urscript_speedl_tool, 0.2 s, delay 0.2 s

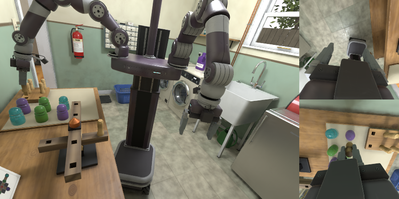R -629 347 695, -17 98 -13, -63 -1 78, 22. L 218 312 397, 0 100 0, -100 0 10, 94. Base. Camera 1351, 7 45 89, 99 -15 0

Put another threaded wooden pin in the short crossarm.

speedl(in_tool([-0.029, -0.277, -0.012, 0.00, 0.00, 0.00]), a=5) # right
rq_move(253) # right
speedl(in_tool([0.000, 0.000, 0.000, 0.00, 0.00, 0.00]), a=5) # left
rq_move(0) # left
set_base([0.000, 0.000, 0.00])
